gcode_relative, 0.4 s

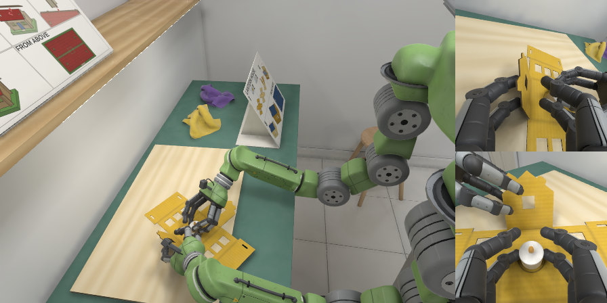R 610 -33 49, 45 71 -54, 84 -54 0, 26, tips 18 -21 147, 18 21 146, -18 23 147, -18 -23 147. L 627 55 74, 60 -63 -49, -46 -78 43, 26, tips 18 21 147, 18 -22 147, -18 -21 147, -18 20 146. Base. Camera 329 525 816, 21 -76 -62, -97 -22 -5

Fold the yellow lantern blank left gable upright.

T2 G91 G1 X-2.8 Y-2.2 Z-5.3 A1.0 B-0.5 C0.2 S24.4
T2 M100 (index) 0.0 1.7 -0.2
